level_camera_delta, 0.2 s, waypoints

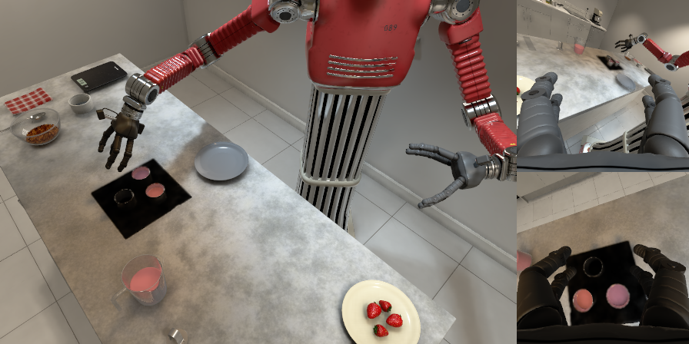R -451 765 752, -48 74 -47, -52 19 83, 90, tips 18 -53 147, 18 52 147, -18 52 147, -18 -52 147. L 416 662 591, -98 19 0, -8 -40 91, 126, tips 18 74 147, 18 -74 147, -18 -74 147, -18 74 147. Camera 936, 0 74 67, 100 -1 0

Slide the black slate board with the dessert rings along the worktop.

R485512499506517498499t500499500i500500500m500500500r500500500 L500500500
